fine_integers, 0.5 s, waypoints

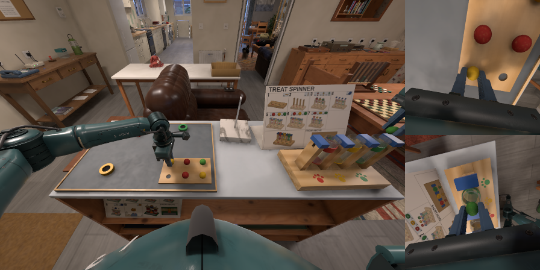R 444 -614 1074, 0 1 -100, -100 -2 0, 23. L 473 140 869, 0 -3 -100, -100 3 0, 23. Base. Camera 113 0 1351, 74 0 -67, 0 -100 0
44447,-61440,107418,-22428,21971,91,2319,47283,14040,86894,21809,-22374,360,2320,0,0,0

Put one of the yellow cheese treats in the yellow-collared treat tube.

44305,-61623,105315,-22429,21971,90,0,48969,16617,93942,23527,-20619,425,0,0,-10,-1
